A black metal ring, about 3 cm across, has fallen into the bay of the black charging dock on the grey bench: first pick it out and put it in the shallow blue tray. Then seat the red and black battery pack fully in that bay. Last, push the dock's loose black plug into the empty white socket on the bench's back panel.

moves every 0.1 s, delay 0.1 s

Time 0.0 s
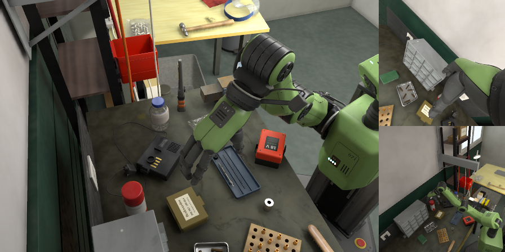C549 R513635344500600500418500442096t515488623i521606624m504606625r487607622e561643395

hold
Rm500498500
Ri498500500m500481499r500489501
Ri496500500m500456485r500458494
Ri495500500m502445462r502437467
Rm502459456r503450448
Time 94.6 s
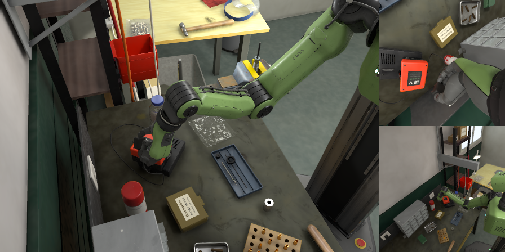C549 R466682393427554540514571431032t515521624i524565626m507572625r490543556e549670423

R479503500513479505500t504527493i497483494m499489496
R480504499513479505500t504521495i497485495m499492497
R481505498513478506500
R482506497513478506500
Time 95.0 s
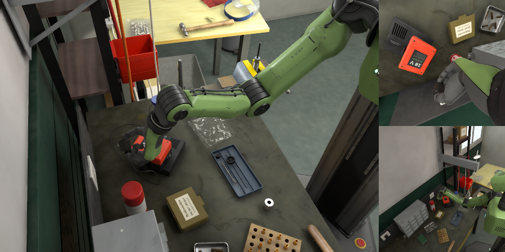C549 R457684392413543525527583452032t516521624i524565626m506572625r490543556e547668423

R483508496512479506500
R484511494512479507500
R487514492512479507500
R490518490511479508500t502523494
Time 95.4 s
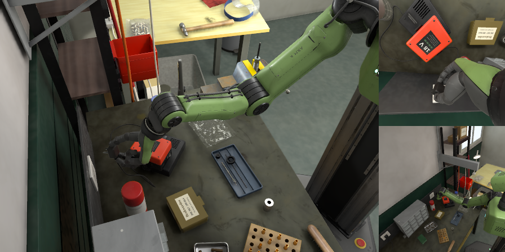C549 R449687390405532503530592477032t516521624i524565626m506571624r490543556e546668424

R493521487510479509500t503526493i498483494m500490497
R496521487508482509500t502523494i498485494m500492497
R498519489506485509500t503526493i498483494m500490497
R498513493504489508500t503524494i497484495m500491498
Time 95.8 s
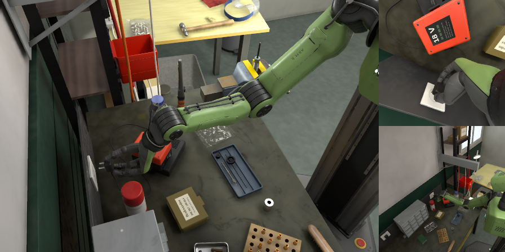C549 R446695384404521481522597497032t516521624i524565625m506571625r490543556e549670424

R498507496503493506500t502521495i498486496m500492498
R498502498
Ri498485495
hold
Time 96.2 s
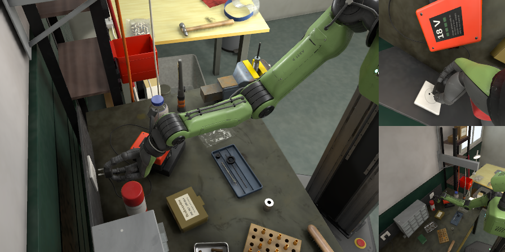C549 R445698382405515473515599502032t515521624i524565626m506572625r490543556e551672425

hold
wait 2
R498498500503498499500
R496497500506497498500
R494497500506497497500
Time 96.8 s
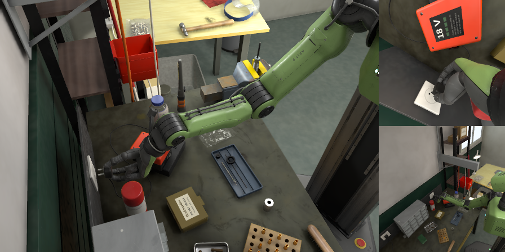C549 R445698382405516472516599504032t515521624i524565626m506572625r490543556e550672425

R495499500504498498500
R495499499
R495500500
R494500499
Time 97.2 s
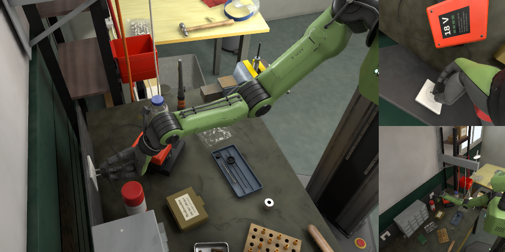C549 R443697382407520470518598510032t515521624i524565626m506572625r490543556e547669423

R494499499
R493498499t504524494i497484495m500490497
R491499499t504527493i497482494m500489496
R489498498t505530491i497480493m500487495
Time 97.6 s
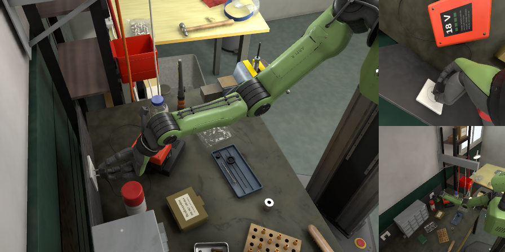C549 R442697382407521471519598510032t515521624i524565626m506572625r490543556e546667422

R487498497t505529491
R486498497t502530491i498483494
R489499498
R491498498
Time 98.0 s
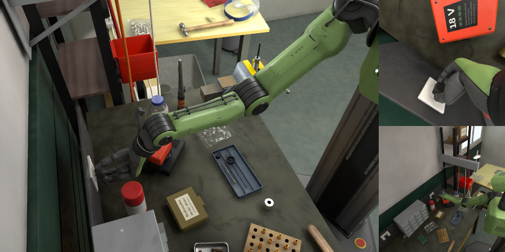C549 R439697381407521470518598510032t516522624i524566626m506572625r490543556e544665421

R491498498499501500500
R489499498
R487499497
hold
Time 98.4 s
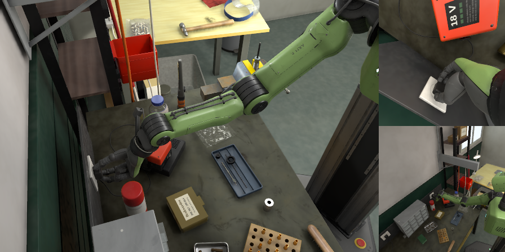C549 R438697381407521471519598509032t516522624i524566626m506573624r490543556e543663420

hold
hold
R491500498t501518496i498489497m500491499
R495500499t500503500i500498500m500498500
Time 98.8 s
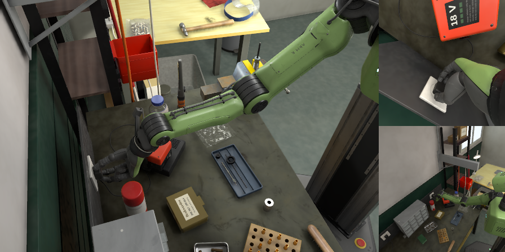C549 R438697381407521471519598509032t516522624i524566626m506573624r490543556e542662420

R497500500500500500500t500499500i500501500m500501500
R499500500t500498500i500502500m500503500
R500500500t500497499i500503499m500504500
R501500501t500494500i499508500m500508501r500499502
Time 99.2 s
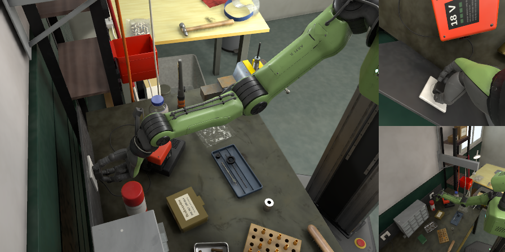C549 R438697381407521471519598509036t516520624i525568626m506574624r490543556e543663420

Rt499491500i500517499m500512501r500499505
R502501500i499517499m500508501r500499505
R504500501t499496500i500508499m500502500r500499505
R508499502500500499500i500499500m500497500r500499505
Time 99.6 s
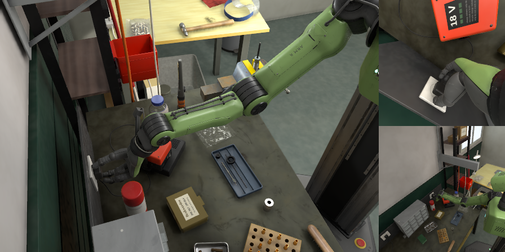C549 R438697381407521471519598509057t516512624i524584625m506585625r490542560e544664420

R515496506501501499500r500499504
R520490508r500499503
R520479512501502500500
R516467514501502500500
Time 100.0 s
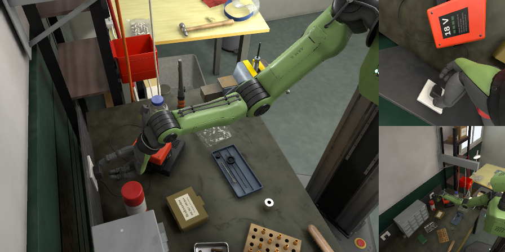C549 R444696383407522472520597510057t515511624i524583625m506582625r490541565e547669424

R513460516502502501500
R511459516502502502500
R510459516502502502500
R509460516502502502500
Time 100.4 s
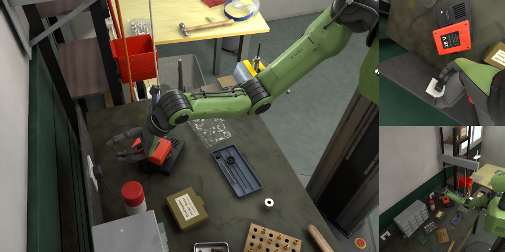C549 R450681389406522475519597512056t515511624i524583625m506582625r490540566e549671428

R508464514502502502500
R507471511
R505479508501501501500
R503487505
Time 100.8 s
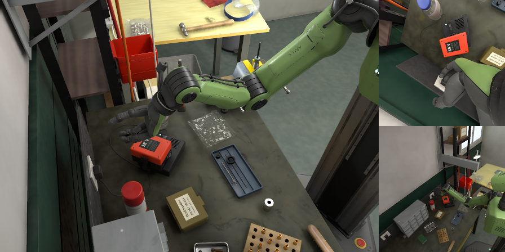C549 R454666395404520478517598514056t515511624i524583625m506582625r490540566e546670431

R501494503
hold
R500500501500500500500
hold
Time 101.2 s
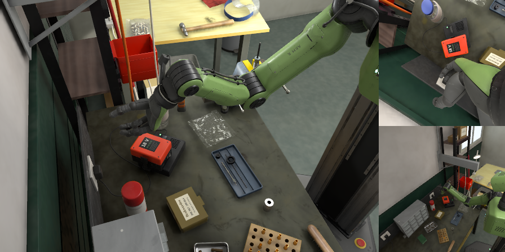C549 R455662396404520479517598514056t515511624i524583625m506582625r490540566e546669432

R500500500
hold
hold
hold
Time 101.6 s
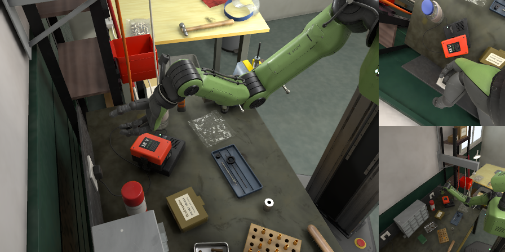C549 R454662396404520479517598514056t515511624i524583625m506582625r490540566e546669432

hold
hold
hold
hold
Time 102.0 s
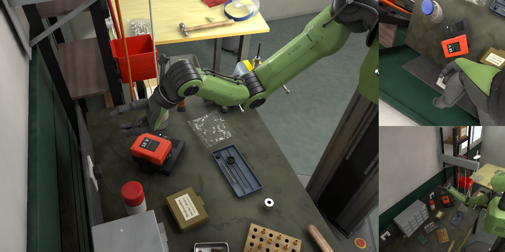C549 R454662396404520479517598514056t515511624i524583625m506582625r490540566e546669432

done
